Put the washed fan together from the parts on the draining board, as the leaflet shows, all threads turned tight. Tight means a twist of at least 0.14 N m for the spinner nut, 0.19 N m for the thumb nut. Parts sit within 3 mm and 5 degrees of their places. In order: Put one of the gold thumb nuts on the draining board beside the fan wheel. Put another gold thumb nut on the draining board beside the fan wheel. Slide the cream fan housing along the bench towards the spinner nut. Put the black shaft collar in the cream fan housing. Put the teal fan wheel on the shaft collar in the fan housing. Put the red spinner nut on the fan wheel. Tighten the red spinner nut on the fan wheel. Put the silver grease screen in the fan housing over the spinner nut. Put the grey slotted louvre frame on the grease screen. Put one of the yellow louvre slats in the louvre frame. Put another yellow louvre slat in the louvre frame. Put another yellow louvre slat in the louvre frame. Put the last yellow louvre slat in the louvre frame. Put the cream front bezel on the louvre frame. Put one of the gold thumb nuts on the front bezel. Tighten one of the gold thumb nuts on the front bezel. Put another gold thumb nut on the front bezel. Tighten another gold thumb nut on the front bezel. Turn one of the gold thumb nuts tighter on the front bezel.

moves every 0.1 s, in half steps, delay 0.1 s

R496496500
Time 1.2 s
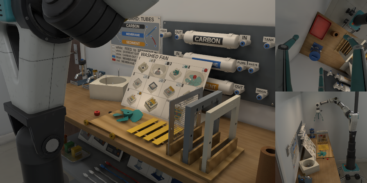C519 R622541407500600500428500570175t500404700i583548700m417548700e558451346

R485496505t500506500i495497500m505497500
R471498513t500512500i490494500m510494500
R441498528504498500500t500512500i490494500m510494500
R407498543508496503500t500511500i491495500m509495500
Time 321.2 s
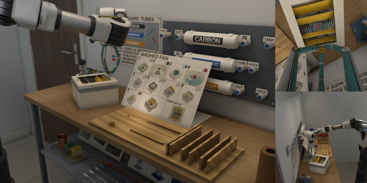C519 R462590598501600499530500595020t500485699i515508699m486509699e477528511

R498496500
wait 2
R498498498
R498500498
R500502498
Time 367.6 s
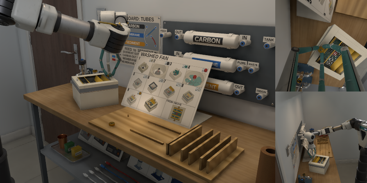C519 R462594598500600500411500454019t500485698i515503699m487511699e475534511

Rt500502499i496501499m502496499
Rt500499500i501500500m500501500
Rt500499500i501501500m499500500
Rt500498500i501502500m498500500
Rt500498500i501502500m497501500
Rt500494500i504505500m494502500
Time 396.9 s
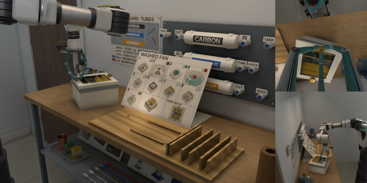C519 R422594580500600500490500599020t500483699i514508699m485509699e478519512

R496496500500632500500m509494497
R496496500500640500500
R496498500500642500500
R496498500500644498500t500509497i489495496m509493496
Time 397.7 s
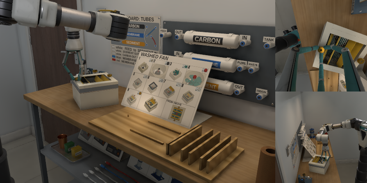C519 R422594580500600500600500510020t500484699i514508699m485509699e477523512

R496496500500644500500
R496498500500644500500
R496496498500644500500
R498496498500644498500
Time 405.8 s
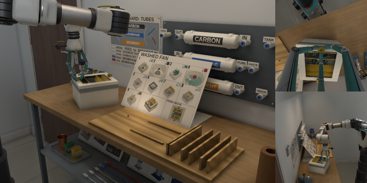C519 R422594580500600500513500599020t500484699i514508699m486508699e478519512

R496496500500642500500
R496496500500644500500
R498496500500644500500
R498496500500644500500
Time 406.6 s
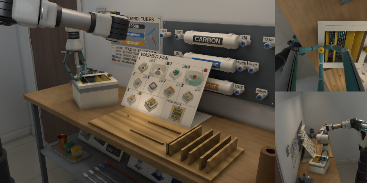C519 R422594580500600500599500489020t500484699i514508699m485508699e477524512

R498496500500644500500e498510496
R498496500500644500500
R498496498500644500500
R498496498500644500500
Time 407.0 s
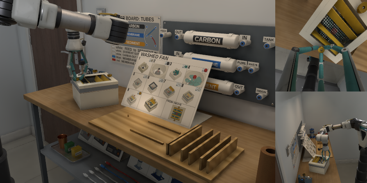C519 R422594580499600500550500413020t500484699i514509699m486509699e477526511

R496496498500644500500
R496496500498644500500
R496496498498644500500
R496496500498644500500
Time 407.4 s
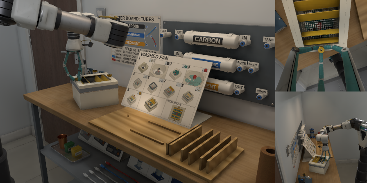C519 R422594580499600500469500405020t500484699i514508699m486508699e476529510

R496496498500642498500
R496496498500642498500
R496496498500644500500
R496496500500644500500
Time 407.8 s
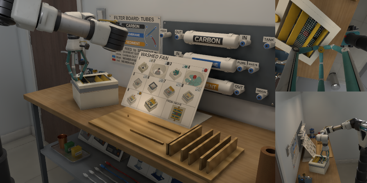C519 R422594580500600500409500458020t500484699i514508699m486509699e475533510

R496496500500644500500
R496496500500618500500
R496496500500574500500
R496496500500534500500
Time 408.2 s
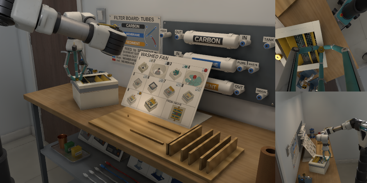C519 R422594580500600500404500529020t500484699i514508699m486508699e474537510

hold
hold
hold
Rt500508498i488494496m509494496
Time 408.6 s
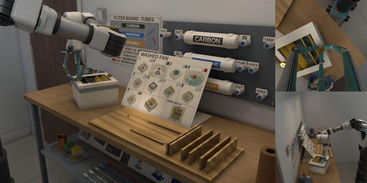C519 R422594580500600500413500550021t500483699i515508700m486509699e473538510

Rt500503499i496498499m503498499
Rt500499500i501500500m499500500
Rt500499500i501501500m499501500
Rt500499500i501501500m499501500
Rt500498500i502501500m498501500
Rt500495500i505503500m495503500
Rt500493500i506504500m494504500
Rt500495500i504503500m495503500
hold
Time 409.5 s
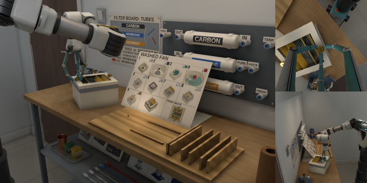C519 R422594580500600500413500550034t500476700i521512700m480512700e473538510

hold
R498498498500494500500
R498498498500482500500
R496498498500444500500
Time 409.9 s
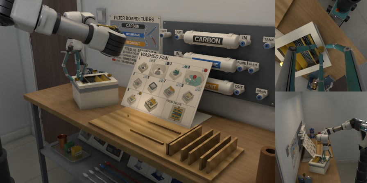C519 R422594580500600500412500548039t500474700i522513700m478513700e473538510

R496498500500404500500
R496498500500376500500
R498498500500364500500
R498498498500360500500e512470497
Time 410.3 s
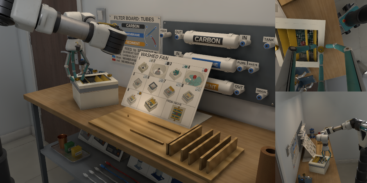C519 R421594580499600500400499497039t500474700i522513700m478513700e474535510

R498498498500358498500
R498496498502358500500
R496498500500358500500
R496496500500358500500
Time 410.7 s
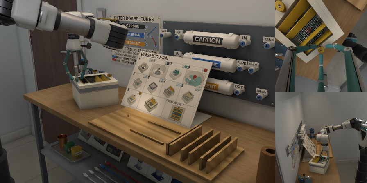C519 R422594580500600500434500425039t500474700i522513700m478513700e476531511

R496498500500358500500
R498498498500358500500
R498498498502358500500
R498498498502358500500
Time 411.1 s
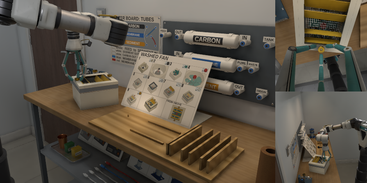C519 R422594580500600500511500401039t500474700i522513700m478513700e476528511

R496496500502358500500
R496496500500358500500
R496498500500358500500
R498498500500358500500
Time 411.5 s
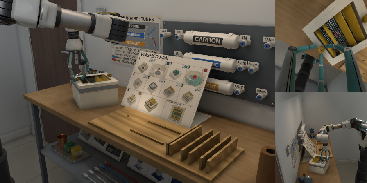C519 R422594580500600500574500432039t500474700i522513700m478513700e477525511

R498498498500358500500
R498498498500358500500
R498498498500358500500
R498496500500358500500
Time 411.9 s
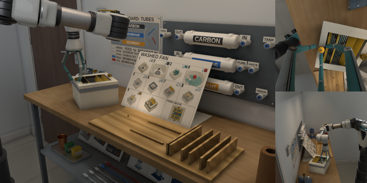C519 R422594580500600500598500518039t500474700i522513700m478513700e478523512

R498498500500358500500
R496498500500358500500
R496498500500358500500
R496498500502358500500
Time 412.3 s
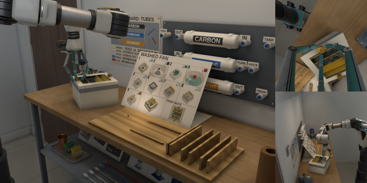C519 R422594580500600500553500585039t500474700i522513700m478513700e478521512

R496498498500366500500
R498498498500404500500
R498498498500448500500
R498498500500480500500
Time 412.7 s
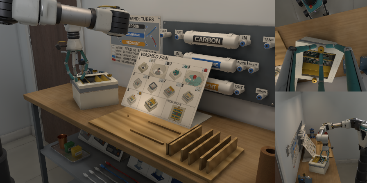C519 R422594580500600500491500600039t500474700i522513700m478513700e478519512

hold
hold
hold
Rt500505500i495497500m504497500
hold
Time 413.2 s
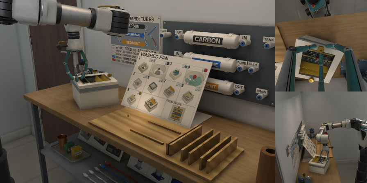C519 R422594580500600500482500598039t500474700i522513700m478513700e478519512

Rt500505500i495497500m504497500
Rt500505500i495497500m505497500
Rt500505500i495497500
Rt500506500i495497500m505497500
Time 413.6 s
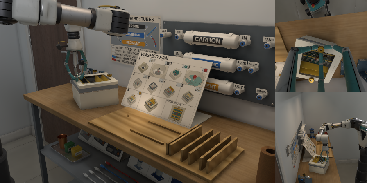C519 R422594580500600500483500598024t500481700i515509700m484509700e478519512

Rt500500499i500500499m505497500
Rt500504498i495497498m505497498
Rt500509497i489493496m509495496
Ri488493496m509495496
R496496498500524500500
R496496500500568500500
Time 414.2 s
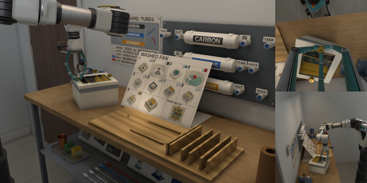C519 R422594580500600500483500598020t500483699i514508700m486508699e478519512

R496496500500610500500e502502496
R496498500500632500500i488495496m509493496
R496498500500640500500
R496496498500644500500
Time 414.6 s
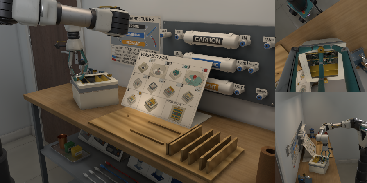C519 R422594580500600500533500595020t500483699i514507699m486509699e478519512

R496496498500644500500t500509497i487495496m511492496
R496496500500644500500t500510497i486494495m512491495
R496496500500644500500t500511496i484493494m513490494
R496496500500644500500t500511497
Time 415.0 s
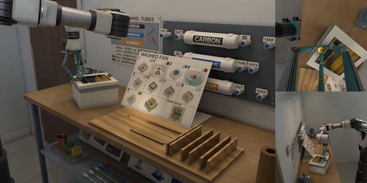C519 R422594580499600500587500549020t500483699i514508700m486509699e478522512

R496496498500644500500
R498496498500644500500t500510497
R496496498500644500500
R496496498498644500500
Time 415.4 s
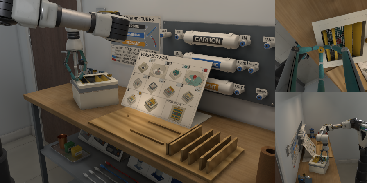C519 R422594580499600500591501459020t500484699i514508699m486509699e478524511

R496496500498644500500
R496496500498644500500i484494495m513489495
R496496498500642500500
R496496498500642498500
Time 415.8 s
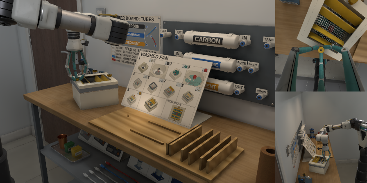C519 R422594580499600500531500405020t500484699i514508699m486509699e477527511

R496496500500644500500
R496496500500644500500e496512496
R496496500500644500500
R496496500500644500500
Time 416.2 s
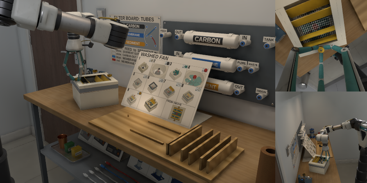C519 R422594580500600500450500413020t500484699i514508700m486509699e476530510

R496496500500644500500
R496496500500644500500
R496496500500644500500i483495494m514489494
R496496502500644500500
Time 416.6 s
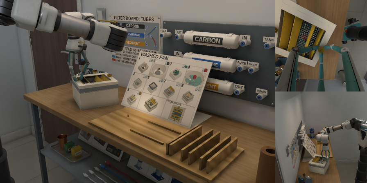C519 R422594580500600500402500478020t500484699i514508700m486509699e475533510

R496496500500618500500
R496496500500574500500
R496496500500534500500
Ri481498494m512487494
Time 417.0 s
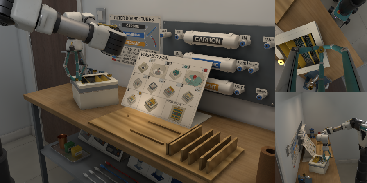C519 R422594580500600500411500546019t500484699i515506700m487510699e474537510

hold
hold
R498496500500496500500t500507498i486498496m509489496
R498498500500492500500t500502500i495500499m503496499
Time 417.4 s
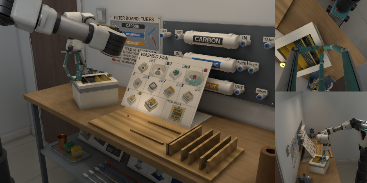C519 R422594580500600500413500550019t500484699i515506700m487510699e474537510

R498498500500482500500t500499500i501500500m499500500
R498500500500468500500t500499500i501501500m499501500
R498500500500434498500t500498500i501501500m498501500
R496500500500400498500t500498500i501501500m498501500
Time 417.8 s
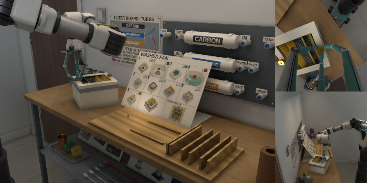C519 R422594580499600500409499541023t500482699i517507700m486510700e474537510

R496500500500374500500t500495500i505504500m495503500
R496498498500370500500t500494500i506505500m493503500
R498498498500404500500m494502500
hold
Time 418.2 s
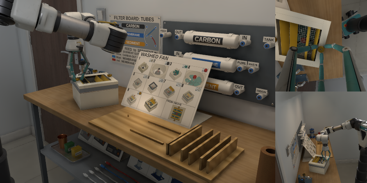C519 R422595580500600500402500479034t500477700i521511700m481513700e475534510

Rt500499500i500500499m499500500
hold
hold
hold
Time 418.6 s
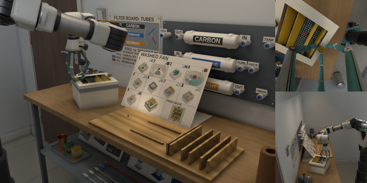C519 R422594580500600500409500458039t500474700i523513699m478514700e475533510

Rt500506500i496497500m505496500
Rt500511500i491495500m510494500
Rt500505499i495497499m506496498
Rt500514495i483490494m517490493
Rt500522491i472484487m527484487
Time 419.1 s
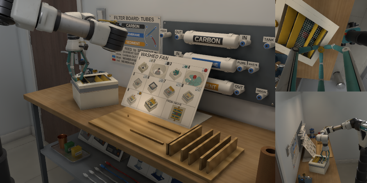C519 R422594580500600500409500458023t500482700i516509699m485509699e475533510

Rt500520493i475486490m524486490
R496496500500506500500
R496496500500518500500
R496496500500528500500t500518494
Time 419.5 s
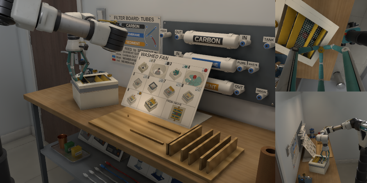C519 R422595580500600500409500458019t500484698i514508698m486508698e475533510

R496496500500534500500i476488490
R496496498500536500500
R496496498500538500500i474490490m521484491
R496496498500538498500t500521492i469490487m524481488
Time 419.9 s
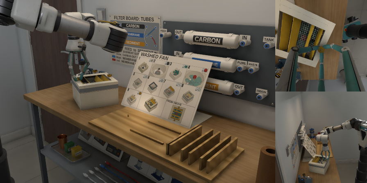C519 R422595580499600500403499475019t500484698i516505698m488509698e475534510

R496496498500538498500t500524491i465489485m527478486
R496496498500538500500t500526490i462488483m529475483
R496496498500538500500i461489483m529474483
R496496500500540500500i461490483m529473483
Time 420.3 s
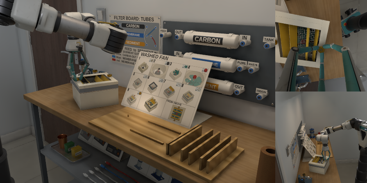C519 R422595580500600500400500497018t500485698i516504698m489510698e474535510

R496496500500540500500i461491483
R496496500500532500500i461492483m528472483
R496496500500520500500
Ri460493483m528471483
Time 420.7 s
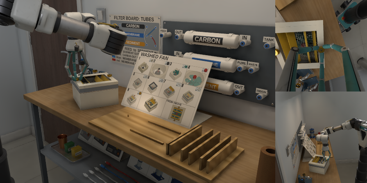C519 R422595580499600500402500518018t500485698i516504698m489510698e474536510

hold
Ri459494482m527470483
hold
hold
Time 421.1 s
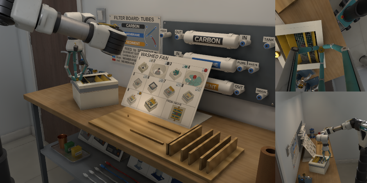C519 R422595580499600500402500522018t500485698i515504698m489510698e474536510

Rt500513496i480494493m515485493
Rt500501500i500499500m501500500
Rt500499500i501500500m500501500
Rt500499500i501501500m499501500
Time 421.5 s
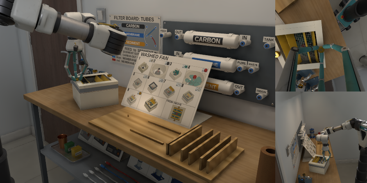C519 R422595580499600500402499522020t500484698i516504698m488510698e474536510

Rt500499500i500502500m498501500
Rt500498500i501502500m497501500
Rt500493500i504506500m493502500
Rt500493500i504506500m493501500
Rt500496501m494501501
